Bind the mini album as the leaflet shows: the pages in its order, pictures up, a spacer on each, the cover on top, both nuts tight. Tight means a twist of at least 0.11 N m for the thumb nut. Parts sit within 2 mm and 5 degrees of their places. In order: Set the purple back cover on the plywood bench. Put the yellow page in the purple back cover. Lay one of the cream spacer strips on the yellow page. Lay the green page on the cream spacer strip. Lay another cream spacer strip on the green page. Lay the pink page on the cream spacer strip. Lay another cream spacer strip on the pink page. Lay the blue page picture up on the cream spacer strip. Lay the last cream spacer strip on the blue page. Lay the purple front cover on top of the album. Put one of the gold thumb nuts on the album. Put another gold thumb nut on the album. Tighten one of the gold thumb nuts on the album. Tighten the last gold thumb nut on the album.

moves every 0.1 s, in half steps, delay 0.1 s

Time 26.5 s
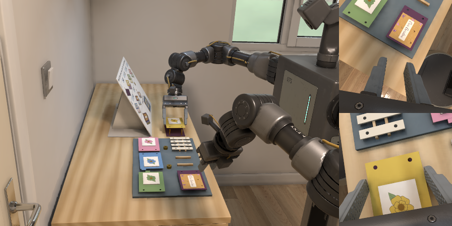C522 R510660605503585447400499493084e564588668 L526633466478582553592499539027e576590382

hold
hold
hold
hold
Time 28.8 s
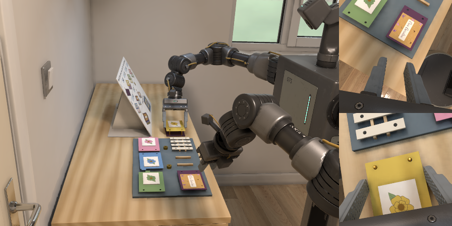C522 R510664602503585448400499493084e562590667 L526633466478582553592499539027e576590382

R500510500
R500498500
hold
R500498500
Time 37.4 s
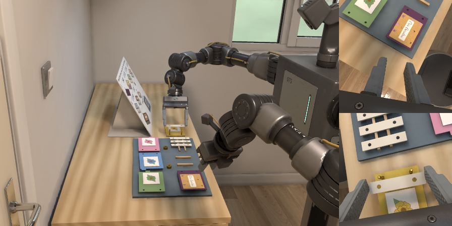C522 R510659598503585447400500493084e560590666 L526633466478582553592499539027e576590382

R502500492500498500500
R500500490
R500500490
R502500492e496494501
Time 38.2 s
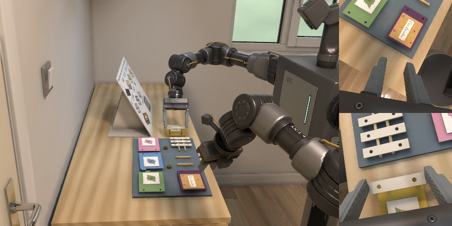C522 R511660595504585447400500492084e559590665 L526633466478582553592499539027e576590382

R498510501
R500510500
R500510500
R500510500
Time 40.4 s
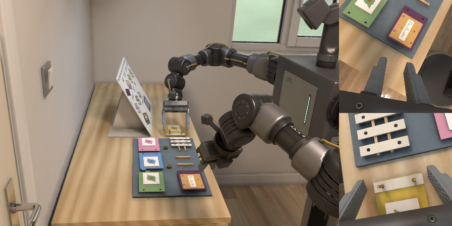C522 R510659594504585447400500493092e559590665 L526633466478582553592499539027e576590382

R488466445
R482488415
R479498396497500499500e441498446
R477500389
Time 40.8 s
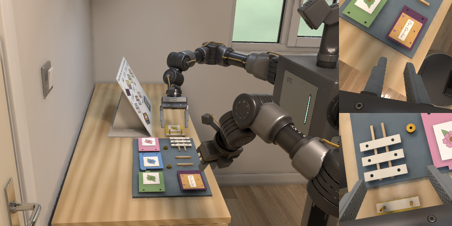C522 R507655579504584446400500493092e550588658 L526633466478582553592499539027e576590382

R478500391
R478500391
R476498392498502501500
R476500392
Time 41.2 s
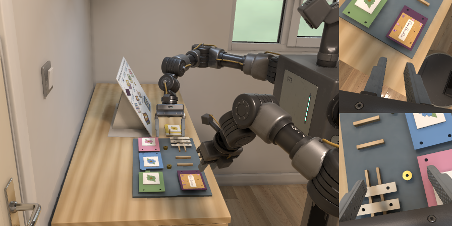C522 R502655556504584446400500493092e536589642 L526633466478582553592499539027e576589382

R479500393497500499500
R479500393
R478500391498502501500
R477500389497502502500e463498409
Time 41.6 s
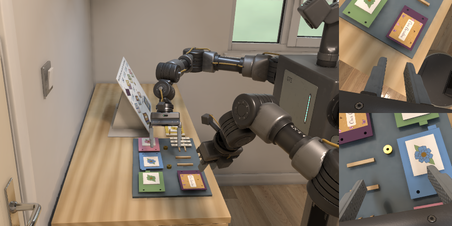C522 R497655533504583445400501493092e526591624 L526633466478582553592499539027e576589382

R478500391
R478502394
R478506394
R478510394
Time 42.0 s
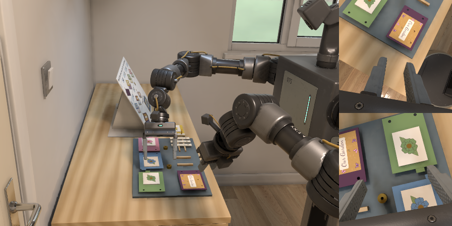C522 R492656510504583444400500493092e520590602 L526633466478582553592499539027e576590382

R478510398
R479508403
R484506421
R490504446
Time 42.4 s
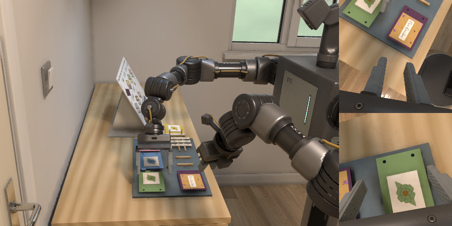C522 R488658490504583444400500493092e519591580 L526633466478582553592499539027e576590382

R495502475
R495500493
hold
hold
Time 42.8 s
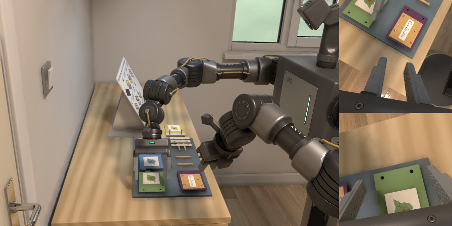C522 R487658487504583444400500494092e520591576 L526633466478582553592499539027e576590382

R501516502
R499532503500498500500
R499536503
R498528501
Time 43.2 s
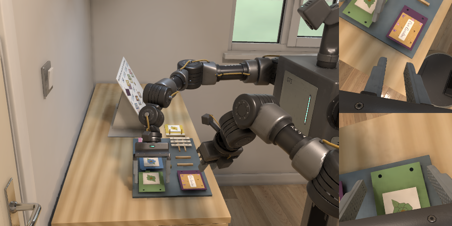C522 R486663487504583444400500493092e520594576 L526633466478582553592499539027e576590382

R500518500
hold
hold
R501498502500500500487
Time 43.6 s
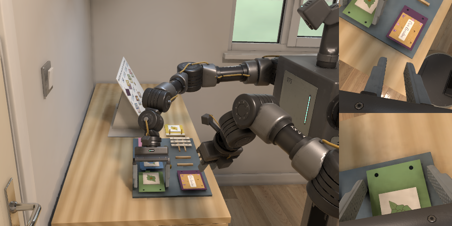C522 R486665487504583444400500493092e520595576 L526633466478582553592499539027e576590382

hold
R500500500
hold
hold
R500500500500500500495
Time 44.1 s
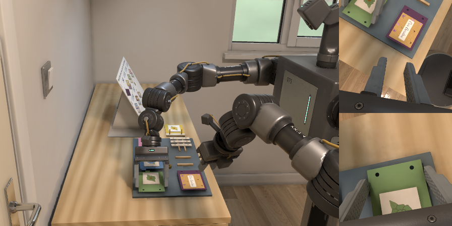C522 R486665487504583444400500493084e520595576 L526633466478582553592499539027e576590382

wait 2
R501476502
R503454508
R506452533
R512470560
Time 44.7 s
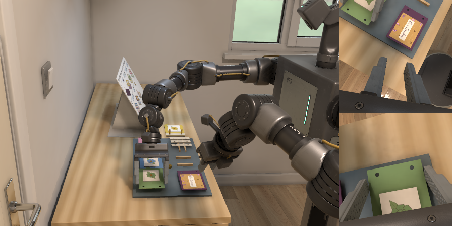C522 R487659488504583444400500493084e519591580 L526633466478582553592499539027e576590382

R516484589
R517494602
R519500608
R522502606
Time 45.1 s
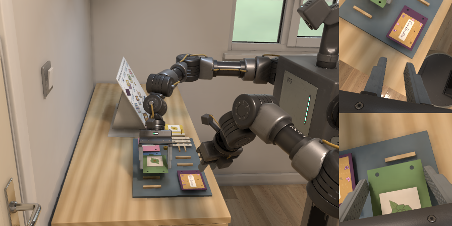C522 R490656507503583444400499493084e520591602 L526633466478582553592499539027e576590382

R522500609
R520500610
R522500609
R520500610
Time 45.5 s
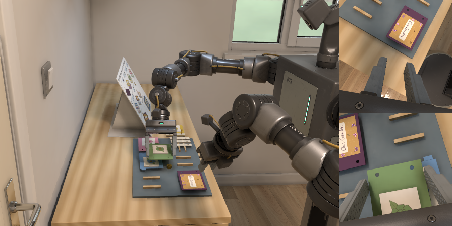C522 R495656529503583444400499493084e526591624 L526633466478582553592499539027e576590382

R519500608
R521500607
R521500607
R520500610
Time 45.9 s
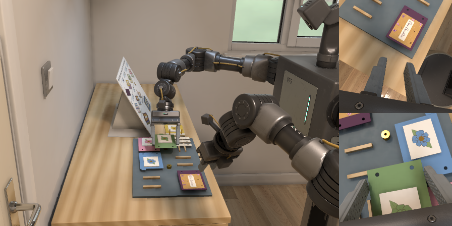C522 R499656552503583444400499493084e536591643 L526633466478582553592499539027e576590382

R520502603
R520502598
R515502582
R512504570
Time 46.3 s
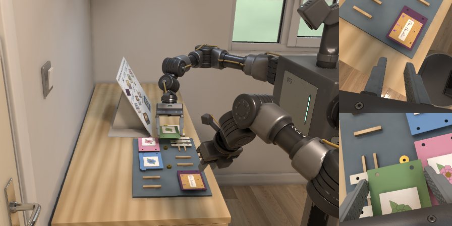C522 R504657576504583444400500493084e548590656 L526633466478582553592499539027e576590382

R511506561e535494529
R512506560e532492532
R512506562
R512506562
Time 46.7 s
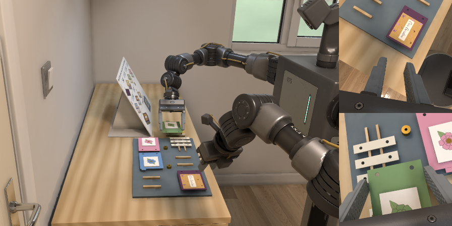C522 R506658587504583444400500493084e555589662 L526633466478582553592499539027e576589382

R512506562
R512506560
R510504554
R509504545
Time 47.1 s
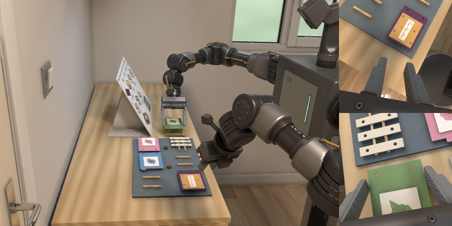C522 R509659600504583444400500493084e562590667 L526633466478582553592499539027e576590382

R505502525
R501502509
hold
hold
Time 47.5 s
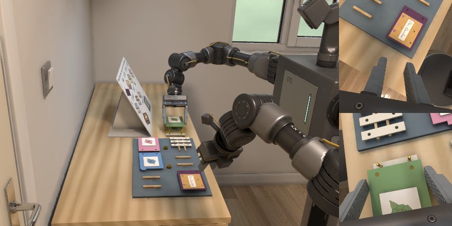C522 R510659604504583444400500493084e564590668 L526633466478582553592499539027e576590382

hold
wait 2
R501498497
R500500493
R500500490
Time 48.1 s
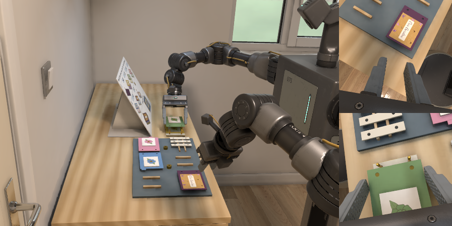C522 R510659604504583444400500493084e563590668 L526633466478582553592499539027e576590382

R501500487
R501500487
R502500489
R502500489500498500500
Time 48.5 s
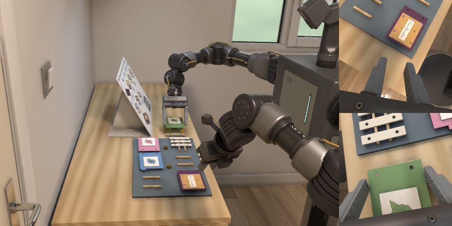C522 R510660601504583444400500493084e562590668 L526633466478582553592499539027e576590382

R502500489
R502504492
R501508494
R500510500
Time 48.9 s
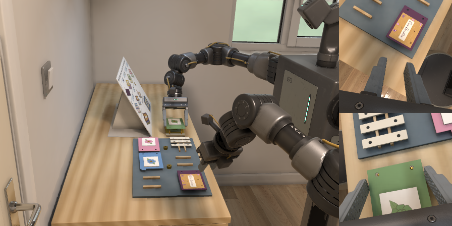C522 R510660599505583444400500492084e562590667 L526633466478582553592499539027e576590382

R501510502
R500510500
R500512500
R500512500
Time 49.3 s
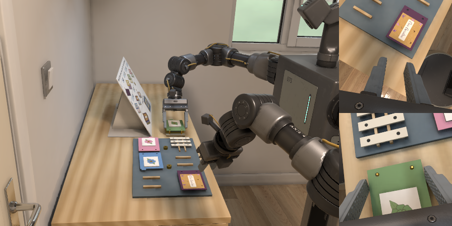C522 R510663600504583444400500492084e561591667 L526633466478582553592499539027e576590382

R500512500
R500510500
R500510500
R502510499
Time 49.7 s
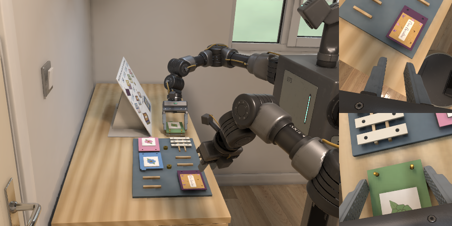C522 R510665600504583444400500492084e561592667 L526633466478582553592499539027e576590382

R502512499
R500510500502500499510
R500504500502500499508
R500500500500500500500
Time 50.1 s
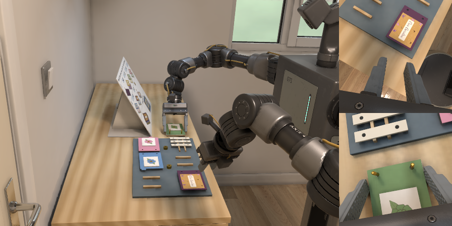C522 R510667600505583445400500492086e561593666 L526633466478582553592499539027e576590382

hold
hold
R500500500
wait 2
R500478500
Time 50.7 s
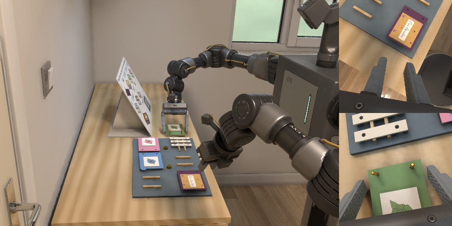C522 R510667600505583444400500492092e561593666 L526633466478582553592499539027e576590382

R502454499
R503440493
R504444481
R507462454503502501500e487484492
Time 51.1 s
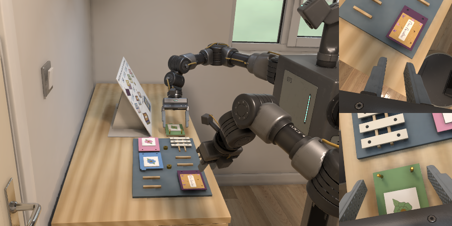C522 R511658599505583444400500492092e561589667 L526633466478582553592499539027e576590382

R511484424e474492479
R516498404503502501500e462496470
R516502401503502501500
R516504404
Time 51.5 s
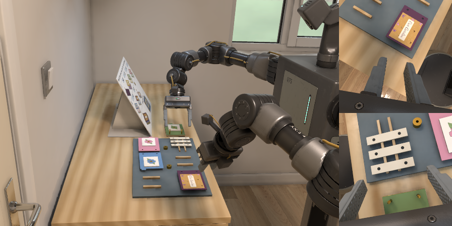C522 R513655582503584446400500493092e554588661 L526633466478582553592499539027e576590382

R516510411502500499500
R513512430
R509512450
R506508474
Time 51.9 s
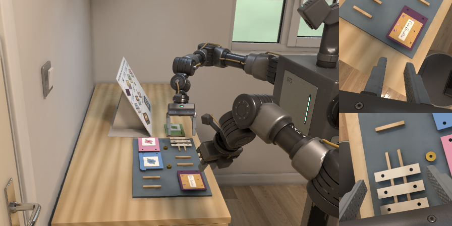C522 R515657565504585447400501494092e545590653 L526633466478582553592499539027e576590382

hold
hold
hold
R497516499
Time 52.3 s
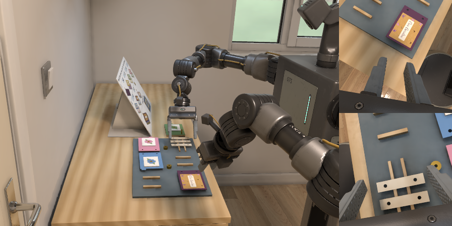C522 R516658564504585447400500494092e545590653 L526633466478582553592499539027e576590382

R496530501500498500500
R497534502
R499530503
R500518500
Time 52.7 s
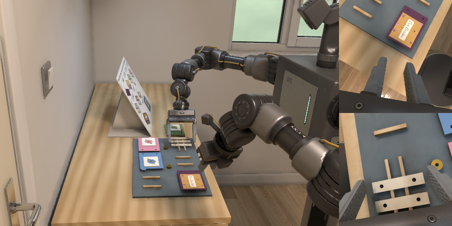C522 R515663564504585447400501493092e544594652 L526633466478582553592499539027e576590382

hold
R500500500
R500500500501500502487
hold
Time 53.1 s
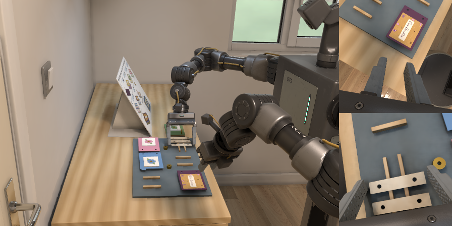C522 R515665564504585447400500493092e544594652 L526633466478582553592499539027e576590382

R500500500500500500500
hold
hold
R500500500500500500494
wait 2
R501476502
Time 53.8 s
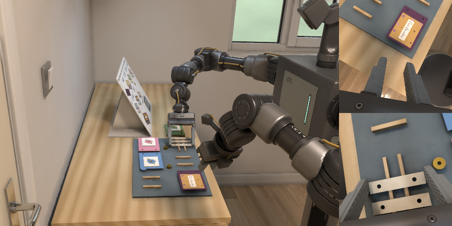C522 R515665564504585447400500493084e544594652 L526633466478582553592499539027e576590382

R499456506
R497454527
R494468551
R488482577
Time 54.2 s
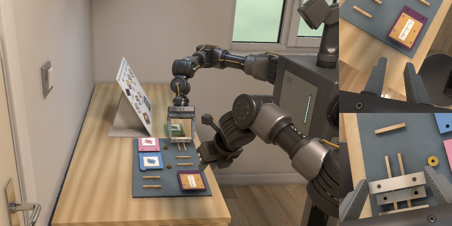C522 R515657569504585447400500493084e548590656 L526633466478582553592499539027e576590382

R485494593e545484544
R487502594
R489504586
R490508573
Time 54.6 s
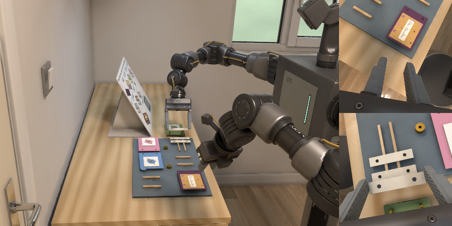C522 R512656588504585447400500493084e557588664 L526633466478582553592499539027e576590382

R491510560
R491512550
R494512541
R497508524
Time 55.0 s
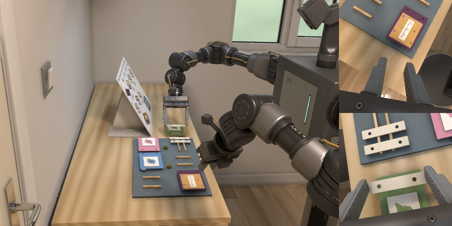C522 R510658599504585447400500493084e561589666 L526633466478582553592499539027e576590382

hold
hold
hold
hold
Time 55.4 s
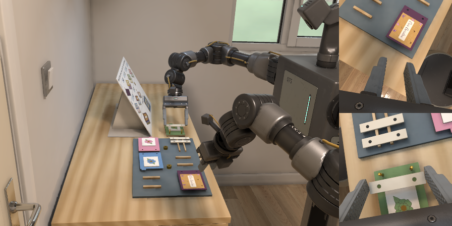C522 R510659600504585447400500493084e561589667 L526633466478582553592499539027e576590382

R500500500
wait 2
R501500497
R500500493
R500500490
R501500487
